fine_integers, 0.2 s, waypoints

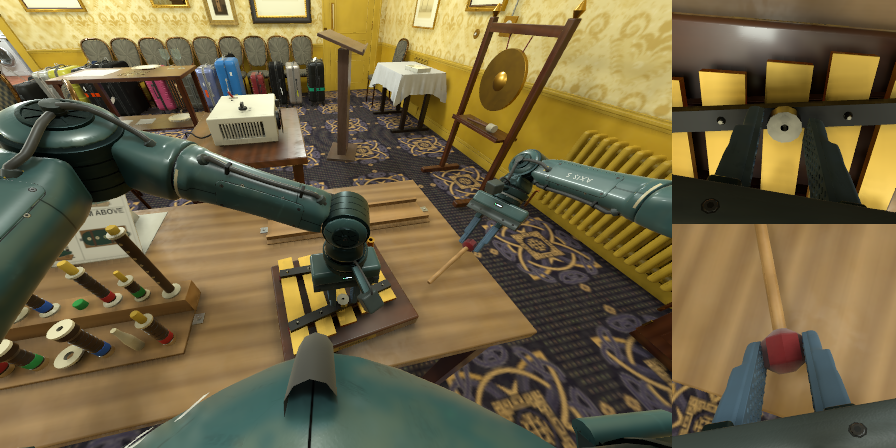R 461 -373 79, -32 47 -82, 84 55 -1, 28. L 334 -38 88, 0 0 -100, -9 100 0, 31. Base. Camera 112 -7 500, 73 -6 -69, -8 -100 0
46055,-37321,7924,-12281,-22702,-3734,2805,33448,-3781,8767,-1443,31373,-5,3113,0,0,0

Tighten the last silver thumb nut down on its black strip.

46064,-37306,7960,-12278,-22702,-3739,0,33478,-3778,8763,-9531,29918,-3,3113,-12,2,0
